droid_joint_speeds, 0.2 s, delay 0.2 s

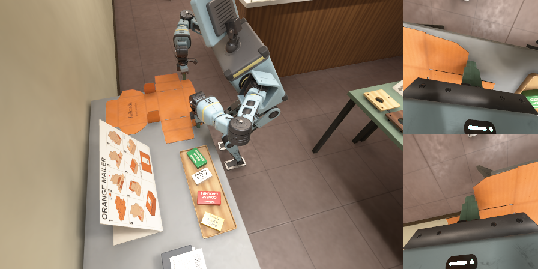R joints 138 53 -108 133 93 -79 78, 385 -207 8, -1 1 -100, 0 100 1, 0. L joints 141 58 -111 133 94 -80 72, 386 242 12, -1 0 -100, 0 100 0, 0. Torso joints 321. Base. Camera 563 1036 1000, -15 -59 -80, -97 23 1

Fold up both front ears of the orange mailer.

[0.00, -0.03, 0.01, -0.02, 0.03, -0.02, -0.03, 1.00, 0.21, -0.05, -0.06, 0.00, 0.16, -0.02, 0.02, 1.00, -0.002, 0.000, 0.000, 0.00]
